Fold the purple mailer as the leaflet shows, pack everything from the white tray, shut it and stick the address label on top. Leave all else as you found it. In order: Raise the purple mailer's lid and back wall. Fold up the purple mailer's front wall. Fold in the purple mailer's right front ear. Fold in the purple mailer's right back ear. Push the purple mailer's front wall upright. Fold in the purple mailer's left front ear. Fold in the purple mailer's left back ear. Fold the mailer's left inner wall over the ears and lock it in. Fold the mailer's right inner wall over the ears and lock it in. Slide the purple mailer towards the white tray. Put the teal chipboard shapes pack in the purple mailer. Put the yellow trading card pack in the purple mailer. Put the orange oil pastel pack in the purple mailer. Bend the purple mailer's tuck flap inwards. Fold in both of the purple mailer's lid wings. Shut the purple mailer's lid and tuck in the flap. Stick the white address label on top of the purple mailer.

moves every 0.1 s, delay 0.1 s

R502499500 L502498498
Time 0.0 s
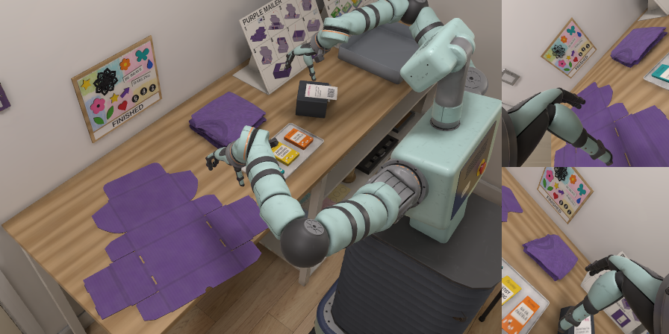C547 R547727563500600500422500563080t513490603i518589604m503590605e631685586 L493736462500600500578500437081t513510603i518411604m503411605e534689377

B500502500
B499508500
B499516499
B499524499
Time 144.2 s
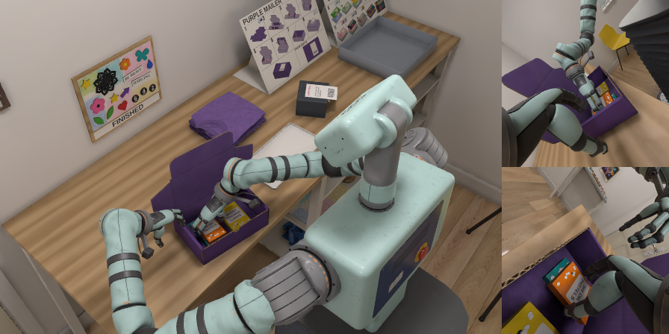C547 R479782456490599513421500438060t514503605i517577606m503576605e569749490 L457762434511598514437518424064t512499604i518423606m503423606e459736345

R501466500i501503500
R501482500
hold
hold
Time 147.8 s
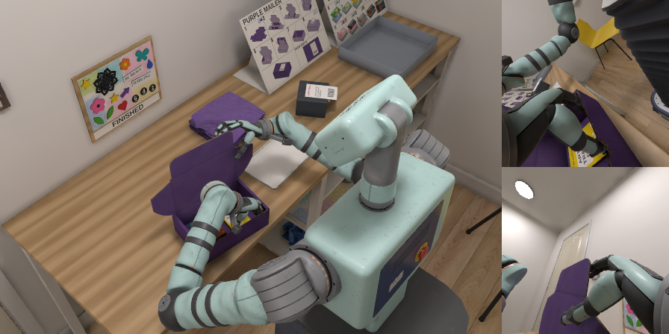C547 R493736489435530430446417515074t513496604i518583605m503583605e594764486 L506780457495600506424500435064t512499604i518422606m503423606e470751374

hold
hold
R501498498
hold
Li500500499
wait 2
R502498498507500505500t500506500i500495500m500494500
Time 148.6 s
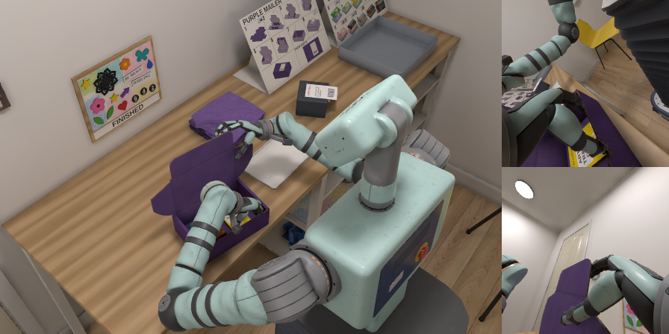C547 R493736489435530430446417515074t513496604i518583605m503583605e595764486 L506780457495600506424500435064t512499604i517423605m503423606e470751374

R503498497513500510500t500511500i500489500m500488500 Li501499500
R504498497515500511500t500512500i500489500m500488500
R504499496515500511500t500507500i500494500m500497500
R504499496515500512500t500510500i500494500m500497500 Li500500501
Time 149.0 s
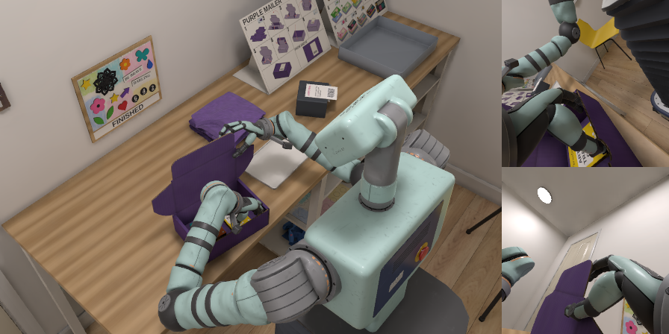C547 R494736488430533437460409496053t513507605i518573605m503572605e593765484 L506780457495600506424500435064t512499604i518422605m503423606e470751374

R504500496515500512500t501525496i500483498m500491498
R504500496515500511500t502538489i500474495m501485497
R504500496516499511500t501538487i500472494m501484497 Li500501500
R504501496516499512500t499521493i500481496m500492499
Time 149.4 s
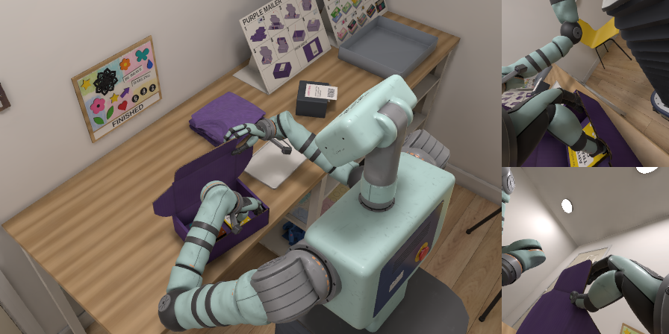C547 R495737487424534445476406475013t520534600i517559604m504559603e591765482 L506780457495600506424500435065t512499604i518422606m503423606e470751374

R504502496516499512500t495502500i501492499m500500501
R504502496516499512500t493491503i501500500m500506502 Li500501500
R504502496516499512500t492486504i502502501m500507502
R503504497516500511500t492484504i502504500m500506501
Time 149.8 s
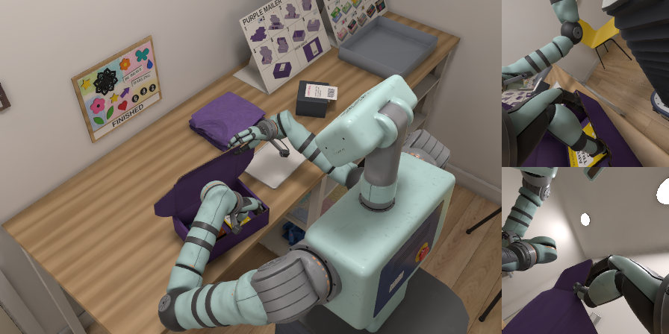C547 R497737485418531452493411454012t521535600i516559604m504561604e589766481 L506780457495600506424500435064t512499604i517422605m503423606e470751374

R503505497516500511500t492482504i502504501m500505501
R503506497516499511500t492480504i502505500 Li501501500
R502507498516499512500t492479504i502505501
R502507498516499512500i502505501m500502500
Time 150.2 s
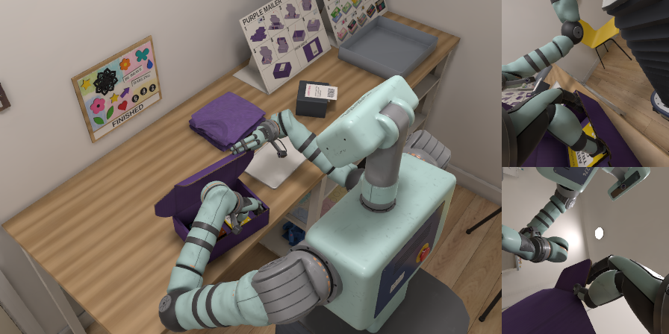C547 R498739484413527460507424435021t519531602i516563605m504566605e589766480 L507780457495600506424500435064t512499604i517423605m503423606e470751374

R502506497516499511500t494482503i502504501
R502505497516499511500
R502505497516499512500t495493501i502498500m500498500
R502505497516499512500t496501500i502491500m500490500
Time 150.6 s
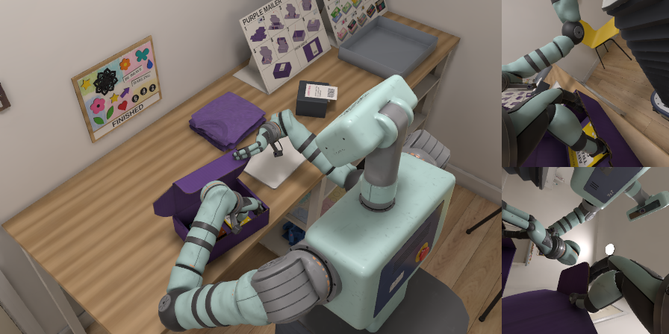C547 R499741484408520465519444419034t516520604i516567605m504567605e588766479 L506780457495600506424500435064t512499604i518423605m503423606e470751374

R502505497516499511500e503497506
R502505497516499511500e504497507
R502504498515499510500t498500500
R501502498509500506500
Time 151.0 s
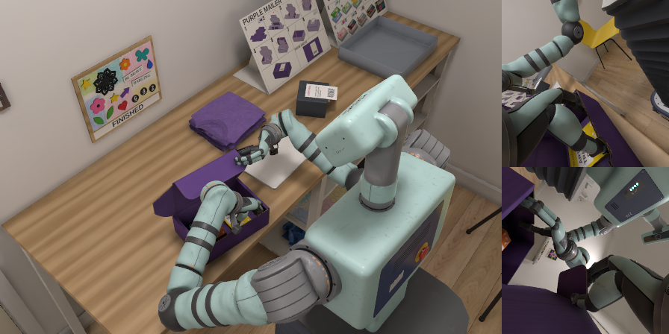C547 R499743483406512468527467409024t514523604i517561606m504558605e589766480 L506780457495600506424500435064t512499604i518423605m503423606e470751374

hold
hold
R501497499495499496500t499498500i501498499
R501495499489499491500t499493501i501503500m500506501 Li501500501
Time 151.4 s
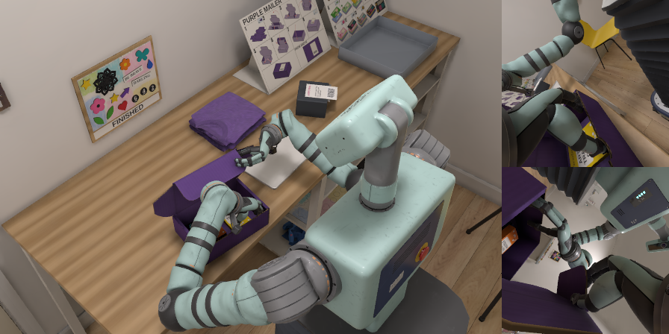C547 R499743483406511468527467410024t514522604i517560606m504557605e589766480 L506780457495600506424500435064t512499604i518423605m503423606e470751374

R501494498487500489500t499483501i501513500m500516501
R501494498486500489500t499477501i501519500m500521501
R500494499486500489500t499478499i501518499m500518499
R499493499486500489500t500482498i501514498m500511499
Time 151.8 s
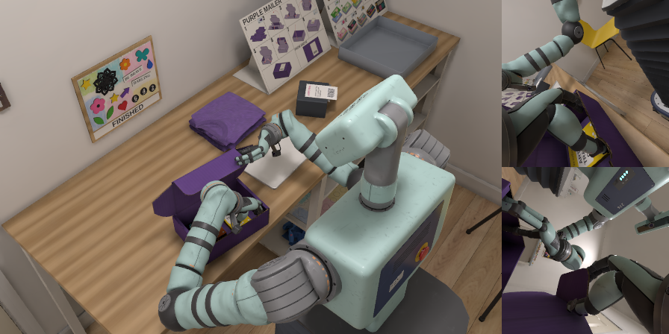C547 R499741482409520465520445419060t513504606i518577606m504576606e591766481 L506780457495600506424500435064t512499604i518422606m503423606e470751374

R499493499486500489500t500486497i500509498 Li500500499
R499493499486500490500i500505499
R499493499487500490500t500498500i500499501
R499493500487500490500t499502501i500496501
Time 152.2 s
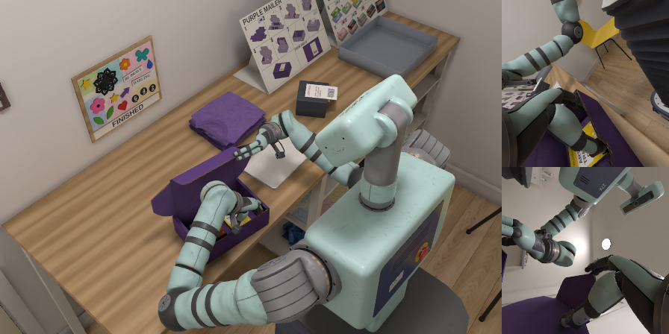C547 R499738482412526460509427432079t513492603i518586604m504581605e591766482 L506780457495600506424500435064t512499604i518423605m503423606e470751374

R499493501487500490500t500505501i500495501
R499494501486500490500t500505501 L499495499
R499495501486500490500 L493477499i499500500
R502495503488500491500 L486460497
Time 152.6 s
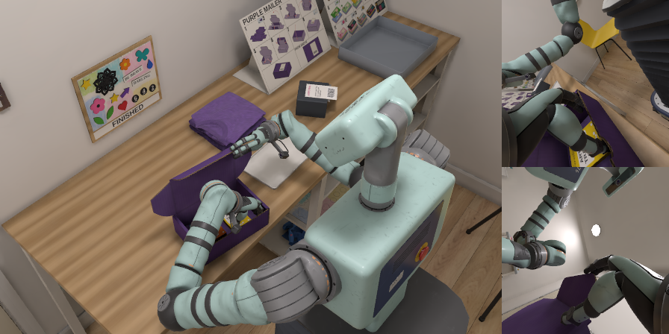C547 R498737483417531454497414449071t513497604i518581605m504581605e592766482 L505776457495600506424500435064t512499604i518422605m503423606e467748374

R518496514492500494500 L478467492503503501500
R535498524496500496500 L471483486505507501500e490492480
R537499525501500497500 L469489483506508502500
R531500522506499497500 L469490483506508502500i501500500
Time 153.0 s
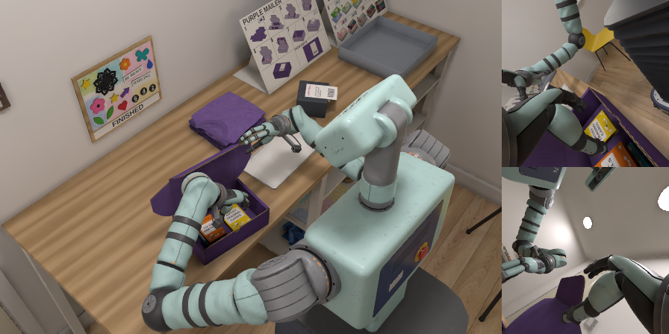C547 R509736491419534452490412454071t513498605i518581605m504581605e602764487 L493766452494599513419503441064t512499604i517423605m503423606e462743367

R519502517511498495500 L468491483507508502500
R509504511515498493500 L467492483507508502500
R506504509517498492500 L467491483506508503500
R506503509518498492500 L468491483506508503500e498495483
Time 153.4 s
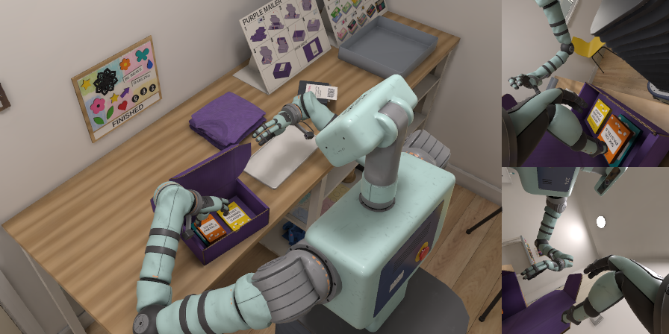C547 R515739498425551459483424437071t513498605i518581605m504581605e607758496 L479762445493597524412505453064t512499604i518423605m503423606e459739357

R506503509518498493500 L468491483506508502500e499496485
R506504508518498493500 L468490483506508502500
R504504506518498492500 L468491483506508503500
R501504505517498492500 L468491484506508503500
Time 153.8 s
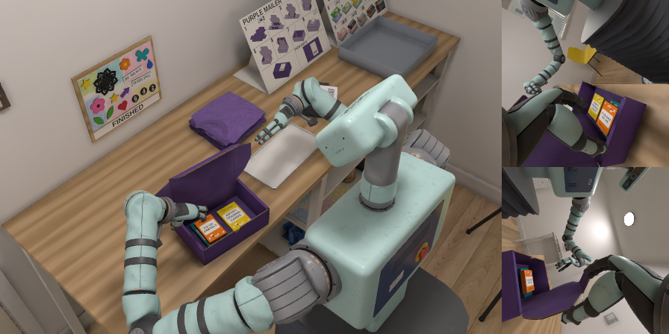C547 R518741502433569473478446418071t513498605i518581605m504581605e609750503 L464759438494594534407506465064t512499604i518423605m503423606e459737349

R500504504517498492500 L469488492507508502500
R499504503517498493500 L470486501507509502500
R499505503518498493500 L470484508507509503500
R499505503518498492500 L470483511508509504500
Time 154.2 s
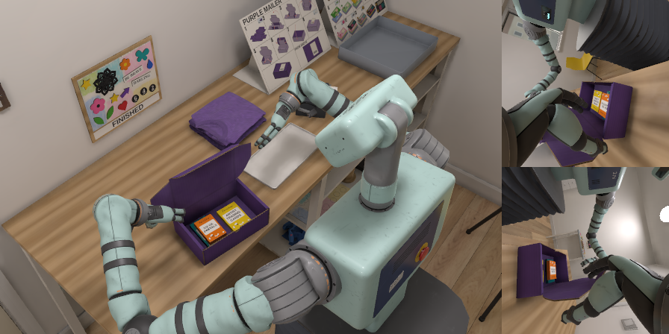C547 R517745504442581491476473407071t513498605i518581605m504581605e608744508 L450753438496589545403507478064t512499604i518423605m503423606e456733352

R499504503517498492500 L471482512508509504500
R499504502516498493500 L473483511507509503500
R500502501510498496500 L484489506504505502500
hold
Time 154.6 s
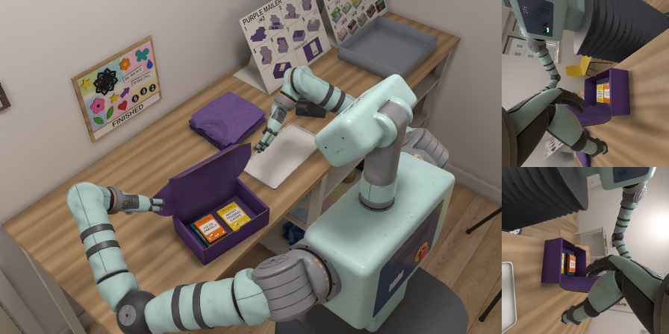C547 R517747506450586508478496403071t513498605i518581605m504581605e606738511 L439747443499584554401505491064t512499604i518423605m503423606e454727361

hold
L502498499500500500500
hold
L501499500
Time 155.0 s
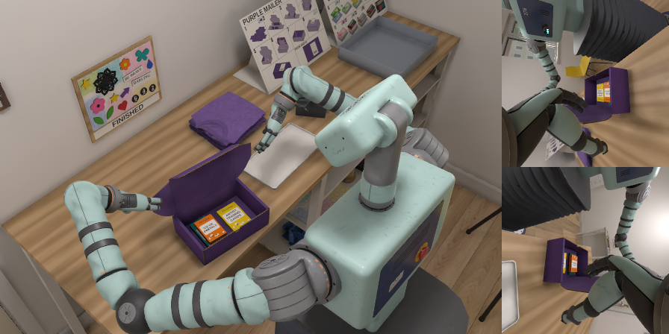C547 R517747506450586508478496403071t513498605i518581605m504581605e606738512 L439747443499584554400504491064t512499604i518423605m503423606e454727361

hold
hold
L501498500
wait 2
R491499494498501499500t500503500i500496500m500497500 L506499505498501499500t500496500i500504500m500503500
R481500489497501498500t500508500i500491500m500492500 L511500511496501498500t500494500i500506500m500505500
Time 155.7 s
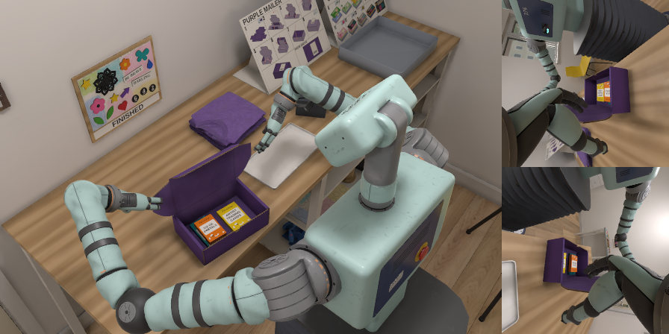C547 R516747506450586507478495403071t513498605i518581605m504581605e604738511 L439747443499585553401505491064t512499604i518423605m503423606e453727363

R475502485498501498500t500512500i500488500m500488500e473504495 L517502516497501498500i500506500
R474502481t500504500i500497500m500499500e473507493 L522502520499500499500t500494500i500506500m500505500
R479501481499502501500t501517499i500489500m500495500 L523501520500499499500t500495500m500505500
R485500485497505503500t500502500i500497500m500496500 L521500517501498498500t500494500i500504500m500502499
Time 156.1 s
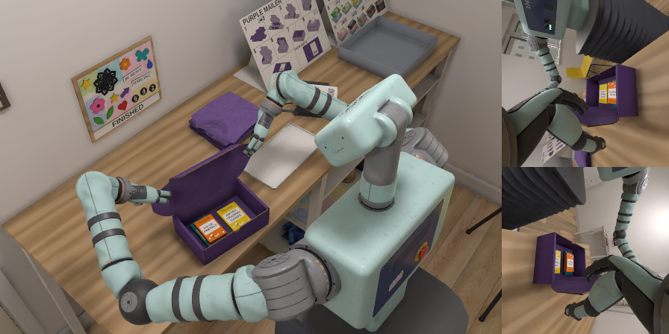C547 R505748499452588506476493403053t513507605i518572605m504573605e594740509 L447748451502587550401507492051t513493604i518430605m503428606e455729368

R493500490495508506500t500507500i500494500m500496500 L514500509503494495500t501482498i499512499m500506499
R499500494493511508500t499497500i500501500m500497500 L507500501505490491500t500496500i500503500m500502500
R502500496492513508500 L503499498506489490500t500502500i500498500m500501500
R502500496492513508500 L503499497507488490500t500509501
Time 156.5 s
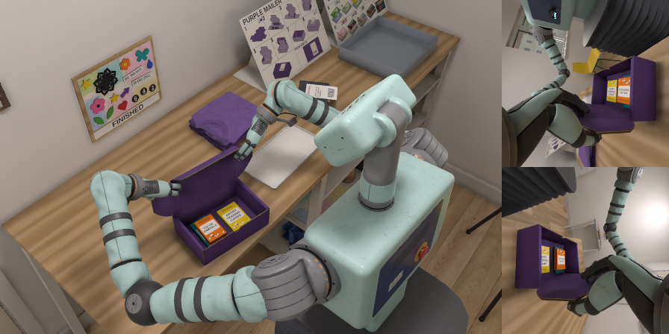C547 R502749495445584505464482408043t513512605i518567605m504569605e597748504 L452749455504584555403517482035t513482604i518437605m503433605e457735366

R502500497492513508500i500501500 L503500498506488490500t500508500m500499500
R502500497491513508500t501499500 L503500498506488490500t501505500
R502500497491513508500 L503501499506488490500
R502500497493512508500t502500500m499499500e507521476 L503501499506489490500
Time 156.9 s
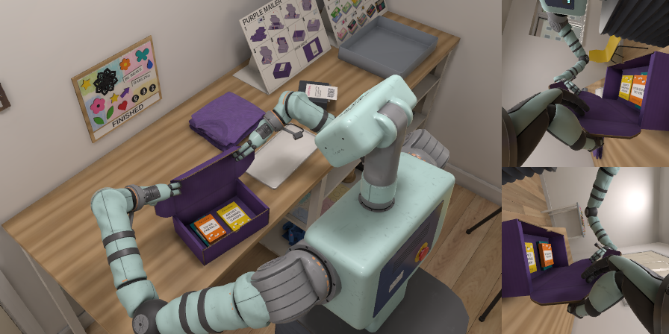C547 R502749494437578506450466420046t511510604i518568605m504569605e602757496 L453749454506578563412533467047t511492604i518432605m504431605e461743359

R501500498496508505500 L502500499504494494500
L501499499502498498500t502499500
Rt503502500 Lt502498500m499501500
Lt502497500i500501500
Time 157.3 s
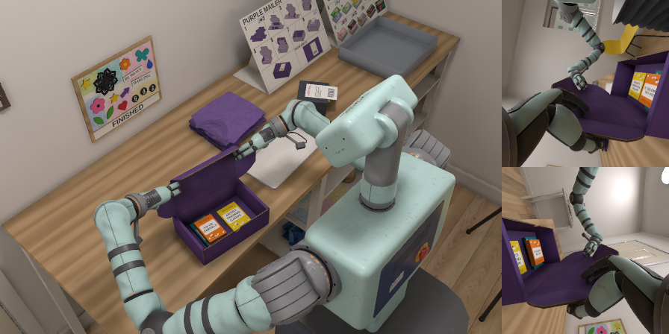C547 R502749494434574508445459427046t512509604i518568605m504569605e603761492 L453749454506574567417541462048t512493604i518432605m504431605e463745358

R501500499499501501500 L502499500500499500500t501490500i500506500m500503500
R501501497497506504500 L504500500502494497500t502484499i500510499m500505499
R500501494495512507500 L506501499505489493500t502483498i499510499m500505499e517521492
R500501492494514508500m499499499 L508502498507487491500t501489499m500506499e521525490
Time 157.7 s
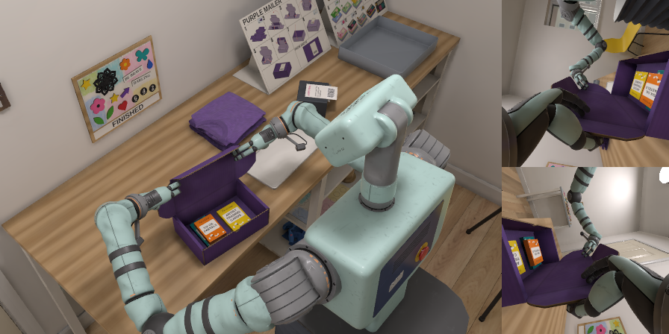C547 R502750493431572510443454432045t513510604i518568605m503568605e605765487 L454750454505572569421545458035t513484604i518439605m504433605e467750356

R500502492493514508500t501502500 L508502499506486491500t500496500i500503500m500505500
R499502492493515507500m499500500 L508502500505485492500t500500501
R498501493493515506500 L508502501505485493500t501501501i500499501
R498501493494516506500e497513463 L509501501504485493500t502502501i500498501m500500501
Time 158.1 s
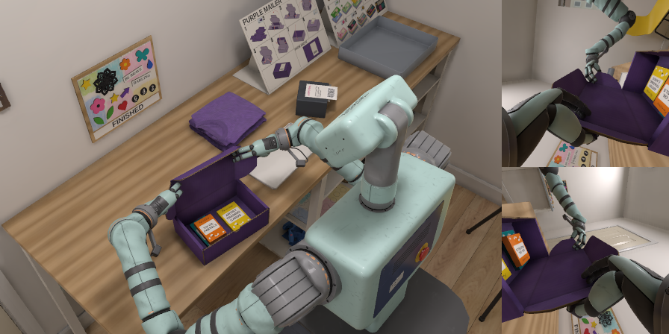C547 R502751490427566518435442451044t513511604i518568605m503567604e605773471 L456751454498566575438558448025t511479604i518443604m504439604e476758350

R498501493494516505500t501501501e498510465 L509501502503484493500t502502500
R497501493494516504500m500502501e496508466 L509501502502484493500i500498500
R497501493493516504500e494507465 L509501502502485493500t503501500
R497500492493516504500m500503501e492505462 L510501502503485492500
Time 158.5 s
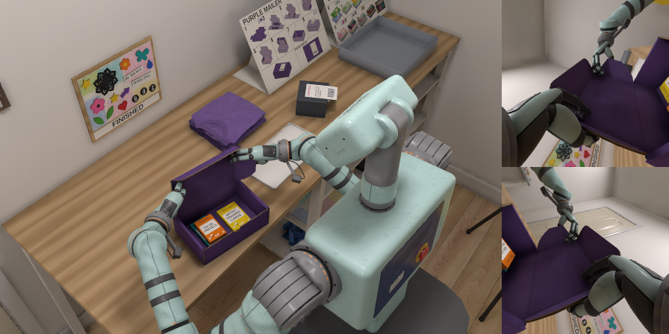C547 R501751488428563529430434472044t511510605i518568605m503566605e604776456 L459751455487564576458566438030t509482604i517441605m504439605e484764347

R496501492494516504500m500503501e490503459 L510501502503484492500i500499500
R496501493494516504500t504502500e489501457 L510501502502484493500t504500500
R497500493494515504500t505501500m500504501e489498460 L509500502502486494500m499499500
R498499495496509503500e492498474 L506499502502491496500t505502501i500496500m499498500
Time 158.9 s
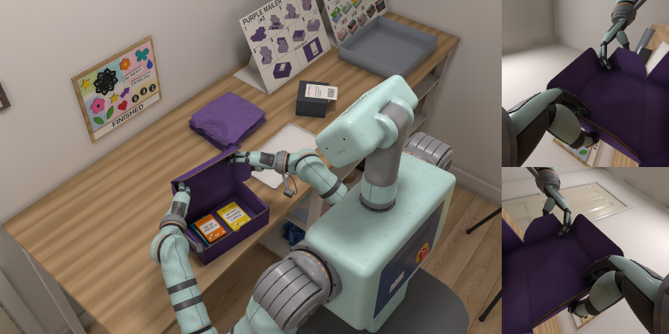C547 R499752485433562540431428495044t511511605i518568605m503567605e600777439 L462752455477563574480572433032t508484604i517440605m504439605e497771349

Rt505501499e496499490 Lt506507501i500492500m500493500
R500499499499501500500t505501499 Lt506507501m500492500
Rm501502500 Lt506506500m500492500
Rm501500500 Lt505503500m500494500
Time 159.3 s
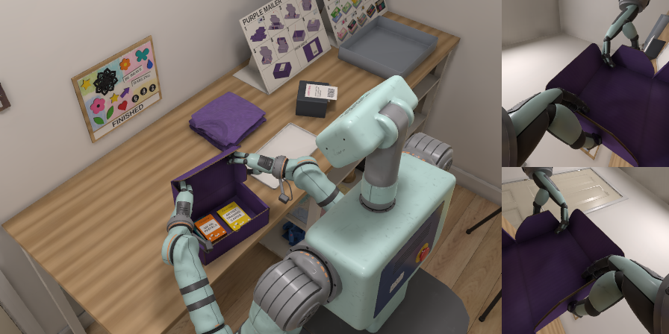C547 R499752485434562542432427501045t513511604i518568605m503570606e599776436 L463752456474562574486573433044t511490605i517433605m504434605e500773350

Rm500499499 Lt505502500m500495500
Rm500498499 Lt504500500
R502498500500498500500t504498501i500503500m500501500 L501499499500501500500t504502500i500497500m500494500
R506496502501492499500t503497501m500502500e516503539 L498497496499508500500
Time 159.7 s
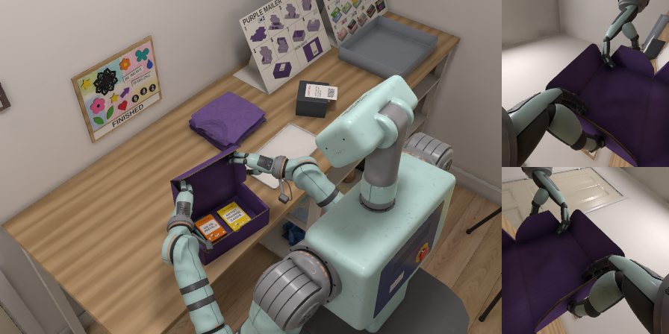C547 R499752484434563542432427501044t513511604i518568605m504569605e600777437 L463752456474562574486573433049t513493605i518432605m504430605e499772350

R510494505501486499500t503497501e530500570 L494494493498515501500t503501500
R511494507500482499500 L492493492498518501500e460476486
R512493508500481499500t501500500 L491493491498518500500t499493500i500505500m500502500e468479493
R515489507497483499500t500501500 L491489488498517498500t499482499i500511500m500506500e472480496
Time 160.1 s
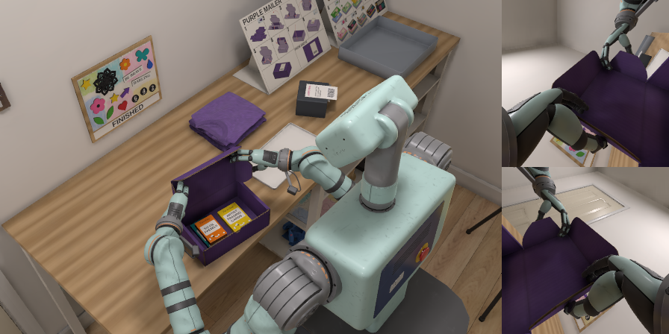C547 R502750486428564527432428485051t516507605i518570605m504571605e613774467 L460751453490564576470571436055t515495604i518429605m504425605e484763344

R518485507494485499500t499501500 L490484485498515495500t499472495i500517498m500510499
R519482508490487499500t498501500 L488481484497513490500i500512498m500510499
R519482510486490498500t498501500 L487482484496510486500t499512501i500490501m500499501
R516487513484493497500 L484486488494507485500
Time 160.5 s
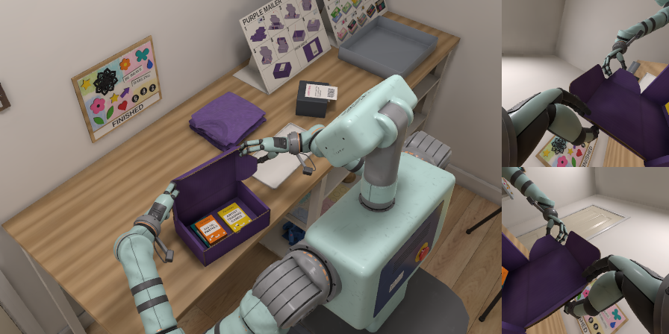C547 R510744489426567504434428479050t514507605i518571605m504571605e623762488 L456744446513567573465572440018t514470601i518445604m504435604e473754342

R511492515483495496500t499500500 L483491493492504485500t499521503i500487501
R506495514482497495500 L486495498490502485500
R502497511483499494500 L490497501489501485500t500503500
R499498507484500492500 L494497503489500486500
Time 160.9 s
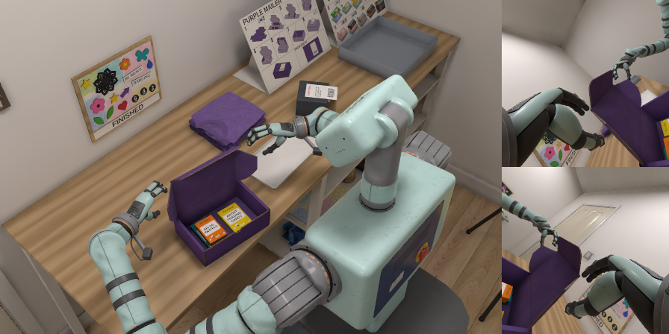C547 R514742495431570481430429494050t513508605i518571605m504571605e627754496 L449742444534570563478571433049t513492605i518430605m504430606e466746344

R497498505484500491500 L496498505488500486500
R496498504484500492500 L497498505488500486500
R496499505484500492500 L497498506488500487500
R496499504484500492500e490493509 L497499506488499487500
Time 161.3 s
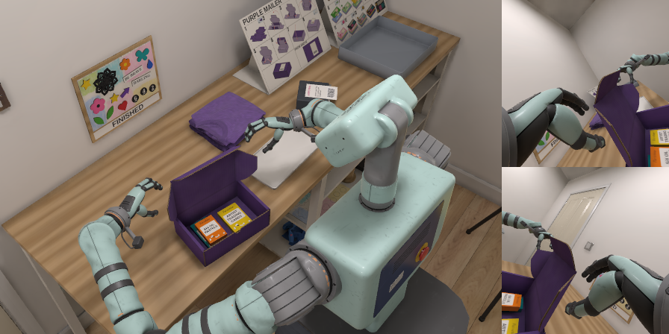C547 R512742497440571464421439510050t513508605i518571605m504571605e624749502 L448741445550571550492561421050t513493605i518430605m504430606e461740348

R496498504484501491500e490493508 L497499505488499487500
R495498505484501491500e491491509 L497499505488500487500
R496499505484500492500 L497499505488500487500
R496500504484500492500 L497499506488499486500
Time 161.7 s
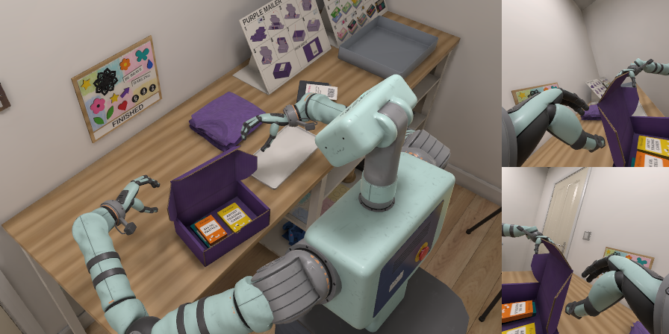C547 R510742499450568446414455524050t513508605i518571605m504571605e620745505 L446742448564567537504545411050t513493605i518430605m504430606e457734352

R496499505484501492500 L498499506488499487500
R496499505484500492500 L498499505488500487500e497496519
R496499504485500492500 L498499505489500488500e499500520
R498499502491500495500 L499499503493500493500e500500513
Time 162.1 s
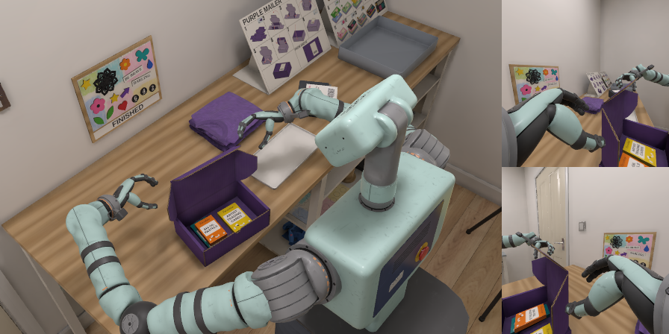C547 R508742501458558431409473533050t513508605i518571605m504571605e616742508 L445741450577558526512527404050t513493605i518430605m504429606e455732359

hold
L501498499500500500500
hold
hold
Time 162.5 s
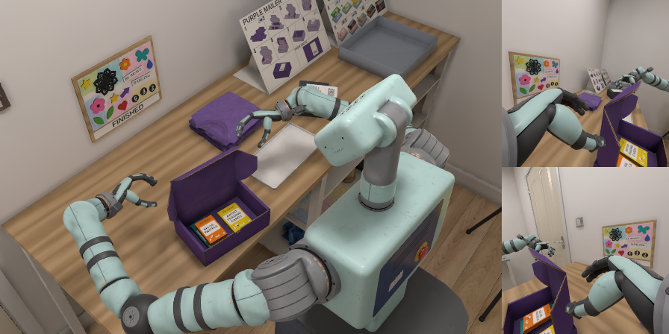C547 R508742501459556428409478534050t513508605i518571605m504571605e616742509 L445741451580556523513522403050t513493605i518430605m504429606e455732360

R499507493t499501500i500497500m500497500 L507508499t500498499i500502500m500502499
R497516487t500503500m500499500 L512516498500499500500t500496499i500503500
R495516485t501516498i500489499m500494499 L515515500t501483498i500512499m500507499
R493512484501500500500t500502500i500499500m500499500 L517512503t500496500i500503500m500501500
